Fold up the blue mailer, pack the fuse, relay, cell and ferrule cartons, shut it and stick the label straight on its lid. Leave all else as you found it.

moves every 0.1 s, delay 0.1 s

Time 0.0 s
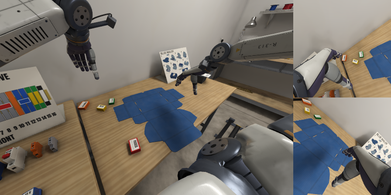C536 R555570370500600500439500579096t515488623i521606624m504606625r487607622l472604602e603497281 L443539352500600500561500421096t515512623i521394624m504394625r487393622l472396602e415520267 E462537

hold
R500498500 L500498500
R500494500e500494500 L500494500e500494500
R500487500e500486500 L500487500e500487500
R500481500e500480500 L500481500e500480500
R500476500e500478499 L500476499e501477500
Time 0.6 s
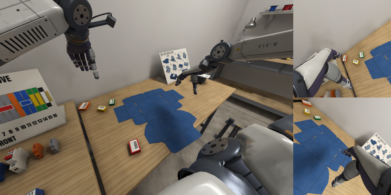C536 R555569370500600500439500579096t515488623i521606624m504606625r487607622l472604602e603498281 L443538352500600500561500421096t515512623i521394624m504394625r487393622l472396602e415520267 E462537

R500473500e500478498 L500473500e502476500
R500475500e500478499 L500475500e502477500
R500478500e500478500 L500478500e501478500
R500479500e500478500 L500479500e500479500
R500478500e500478500 L500478500e500479500
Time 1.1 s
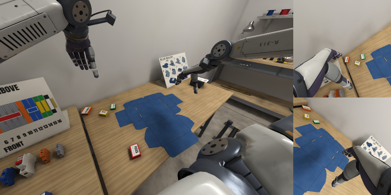C536 R555568370500600500439500579096t515488623i521606624m504606625r487607622l472604602e603498280 L443537351500600500561500421096t515512623i521394624m504394625r487393622l472396602e415520267 E462537

R500478500e500478500 L500478500e500478500
R500480500e500479501 L500480500e499479500
R500479500e500479500 L500479500e500479500
R500480500e500479500 L500480500e499480500
R500479500e500479500 L500479500e500479500
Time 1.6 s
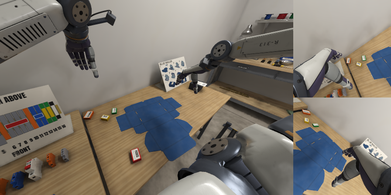C536 R555568370500600500439500579096t515488623i521606624m504606625r487607622l472604602e603498280 L443537351500600500561500421096t515512623i521394624m504394625r487393622l472396602e415520267 E462537

R500480500e500479500 L500480500e500479500
R500480500e500479500 L500479500e500479500
R500480500e500479500 L500479500e500479500
R500481500e501479501 L500482500e499480500
R500487500e501481502 L500487500e497483500
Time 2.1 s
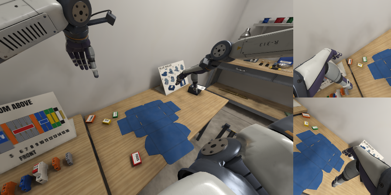C536 R555568370500600500439500579096t515488623i521606624m504606625r487607622l472604602e603498280 L443537351500600500561500421096t515512623i521394624m504394625r487393622l472396602e415520267 E462537

R500494500
hold
hold
hold
hold
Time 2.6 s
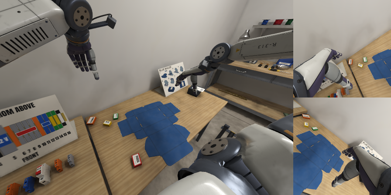C536 R555570370500600500439500579096t515488623i521606624m504606625r487607622l472604602e603497281 L443539351500600500561500421096t515512623i521394624m504394625r487393622l472396602e414520267 E462537

hold
L500499500 B500496497
B500486492
B500474485
B501463479
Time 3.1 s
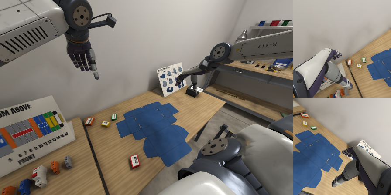C536 R555569370501600500439500579096t515488623i521606624m504606625r487607622l472604602e603497281 L443539352501600500561500421096t515512623i521394624m504394625r487393622l472396602e415520266 E462537

B502454473
B502446469
B504440466
B506438464
B507437463
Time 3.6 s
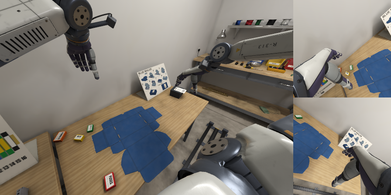C536 R555570370500600500439500579096t515488623i521606624m504606625r487607622l472604602e600497280 L443539352500600500561500421096t515512623i521394624m504394625r487393622l472396602e412519263 E462537

B510438464
B511441465
B511445468
B511454472
B510463477
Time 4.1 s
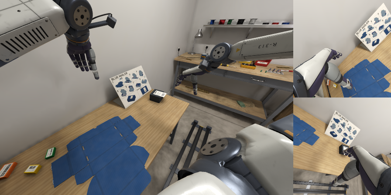C536 R555570370500600500439500579096t515488623i521606624m504606625r487607622l472604602e601497279 L443539351500600500561500421096t515512623i521394624m504394625r487393622l472396602e412519263 E462537

B508473484
B505483490
hold
hold
hold
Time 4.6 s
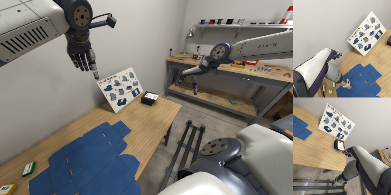C536 R555570370500600500439500579096t515488623i521606624m504606625r487607622l472604602e603497280 L443539351500600500561500421096t515512623i521394624m504394625r487393622l472396602e414519266 E462537

hold
hold
hold
hold
hold
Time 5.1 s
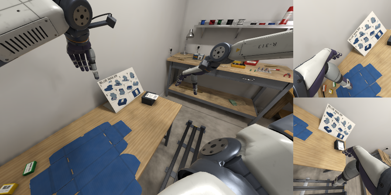C536 R555570370500600500439500579096t515488623i521606624m504606625r487607622l472604602e603497280 L443539351500600500561500421096t515512623i521394624m504394625r487393622l472396602e414519266 E462537

hold
E510502
E535508
E568515
E597522
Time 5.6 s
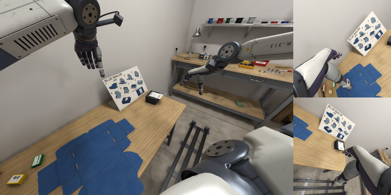C537 R566569365500600500445500584096t515488623i521606624m504606625r487607622l472604602e607497272 L453538356500600500555500416096t515512623i521394624m504394625r487393622l472396602e418519274 E467538

E611525
E606524
E584519
hold
hold
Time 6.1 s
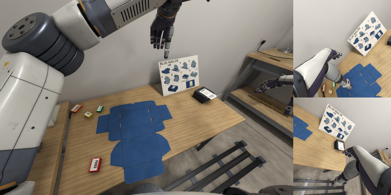C544 R625567315500600500495500600096t515488623i521606624m504606625r487607622l472604602e614495214 L523536364500600500505500400096t515512623i521394624m504394625r487393622l472396602e451517311 E497544

hold
hold
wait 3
Lt501500500i500499500
Lt524485503i501491496m500495499r500499500
Lt552455494i503480490m500483497r499490497l499497498
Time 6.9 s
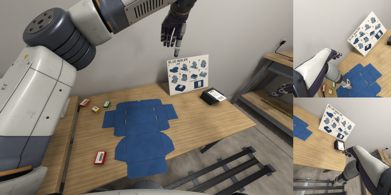C545 R629567309500600500500500600096t515488623i521606624m504606625r487607622l472604602e613495209 L529536363500600500500500400096t517511623i521394624m504394625r487393622l472396602e455517313 E500545

Lt557426475i505465476m500470490r497479491l496495496
Lt528412457i505469475m500463481r496475486l491488490
Lt492428459i503483484m500473482r496475482l489482483
Lr498485487
Li500501501r499495496l497496495
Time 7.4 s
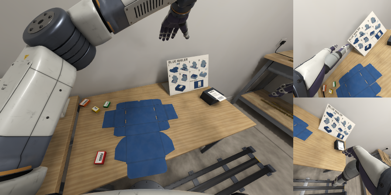C545 R629567309500600500500500600096t515488623i521606624m504606625r487607622l472604602e613495209 L529536363500600500500500400039t570408581i527357598m504351606r483361604l462382591e455517313 E500545

Lt494499501i495516514m500511509r500504504l499498498
Lt494514509i490546528m500554522r501533518l501513510
Lt487529512i492575526m501594499r505580508l507549514
Lt475540505i496576511m502588465r507591468l515576490
Lt470540495i499546500m502549450r506561450l514563460
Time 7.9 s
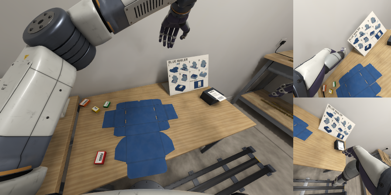C545 R629567309500600500500500600096t515488623i521606624m504606625r487607622l472604602e613495209 L529536363500600500500500400000t550419588i517417629m504428618r486421619l465416607e455517313 E500545

Lt477529492i500517497r503519458l514526459
Lt489514495i500504499l504503478
Lt495505498i501504499r500500494l500500493
Rt501501500i500501500 Lt498502499i501504499l500500496
Rt524515503i501509496m500505499r500501500
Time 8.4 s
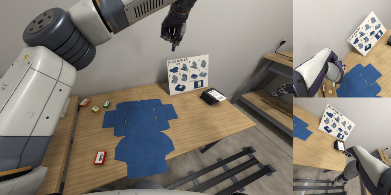C545 R629567309500600500500500600096t515488623i521606624m504606625r487607622l472604602e613495209 L529536363500600500500500400000t524454581i517450625m506457575r490460567l478461561e455517313 E500545

Rt552545494i502520490m500517497r499510496l499503498
Rt557573475i505535476m500530490r498521491l496505496 Lt498501500
Rt528587457i505531475m500537481r496525487l491512490
Rt493572458i503517484m501528481r496525482l489518483 Lt499500500
Rt480542475m501513489
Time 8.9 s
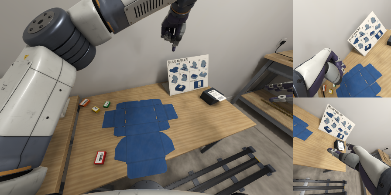C545 R629567309500600500500500600054t579574592i526641600m504644611r484631611l466611598e613495209 L529536363500600500500500400000t521456581i518452625m506457575r490460566l478461559e455517313 E500545

Rt485516491i500499501m500504496r499506495l497504495
Rt493501502i495485514m499488509r500496504l499502498
Rt494485510i490454528m499446522r501465519l501487510
Rt486471512i491425526m500406499r505419508l507451514
Rt475460505i497426511m502414464r507409467l515424490
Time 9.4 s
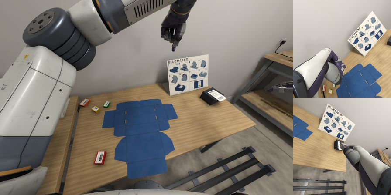C545 R629567309500600500500500600007t556592585i518612621m503614624r483618617l462612597e613495209 L529536363500600500500500400000t521456581i518452625m506457575r490460566l478461559e455517313 E500545

Rt469461495i500453500m503451451r505440449l514437460
Rt479471494i500482497m502486469l514474459
Rt489485496i500494499l504497477
Rt496496497i500497499m500499497r500500494l500500493
Rt498498498l500500497
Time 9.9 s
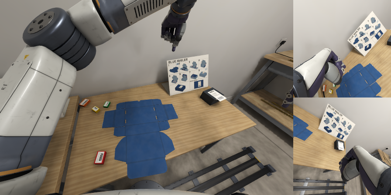C545 R629567309500600500500500600000t524547583i516553626m506544576r490540570l478539563e613495209 L529536363500600500500500400000t521456581i518452625m506457575r490460566l478461559e455517313 E500545

R499500501500499500500i500497499m500500499
R498501503501498500500t499499499i500499500l500500499
R496502505502496500500t499500499e504503502
R494503508503494501500e506504503
R492504511504493501500t499500500e508506504
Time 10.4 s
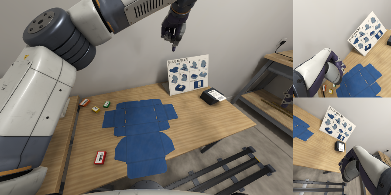C545 R627567311500600502496498600000t522544580i517548625m506544574r490540566l478539560e614495210 L529536363500600500500500400000t521456581i518452625m506457575r490460566l478461559e455517313 E500545

R490504513505491501500e510508505
R488505515507490501500e512510506
R486505518508489501500e514512507
R484505519509487501500e515514508
R483504521511487500500e516517509
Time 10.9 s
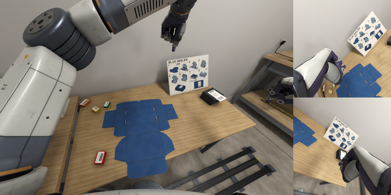C545 R621570319497599513478487597000t521544580i517548625m506544574r490540566l478539560e619500213 L529536363500600500500500400000t521456581i518452625m506457575r490460566l478461559e455517314 E500545

R483504523512487500500e517518510
R482504524513487500500e518520511
R481504525514487500500e518523513
R480503526516488499500e518525513
R481502527517489498500e518527514
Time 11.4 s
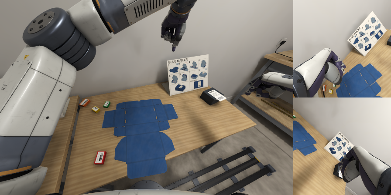C545 R611571332492594533457467584000t521544580i517548625m506544574r490540566l478539560e628509219 L529536363500600500500500400000t521456581i518452625m506457575r490460566l478461559e455516313 E500545

R481502527517490498500e518529516
R482503527517492498500e517531517
R482503527517494497500e516533517
R482504527517495496500e515535518
R483505526516496496500e513537519
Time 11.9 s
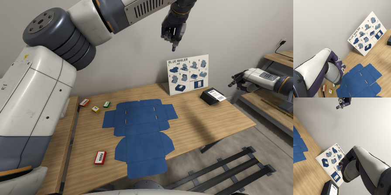C545 R602572347489580558444447563000t521544580i517548625m506544574r490540566l478539560e636524227 L529536363500600500500500400000t521456581i518452625m506457575r490460566l478461559e455517313 E500545

R484506525515498495500e511537518
R484507524514500495500e508538521
R484509523512500494500
R484512521510500493500
R483513520508501493500
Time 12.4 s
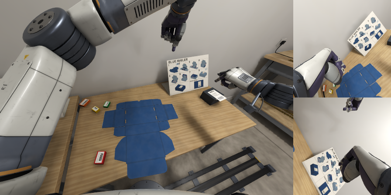C545 R593576360494565576437439548000t521544580i517548625m506544574r490540566l478539560e642543237 L529536363500600500500500400000t521456581i518452625m506457575r490460566l478461559e455517313 E500545

R482515518506501493500
R482519516502501496500e496540521
R484522514496502501500e494540520
R487529510490503506500e493538516
R487530506487502509500e492535513
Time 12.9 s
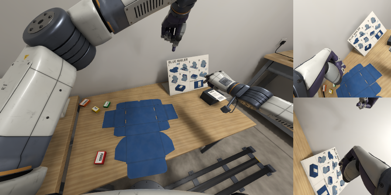C545 R585586369499564577435441548000t521544580i517548625m506544574r490540566l478539560e641563247 L529536363500600500500500400000t521456581i518452625m506457575r490460566l478461559e455517313 E500545

R483535503484500509500e489538513
R477538500482497505500e484545516
R473539497483495500500e480547516
R471536494484493498500e477545516
R470532490485491498500e475541515
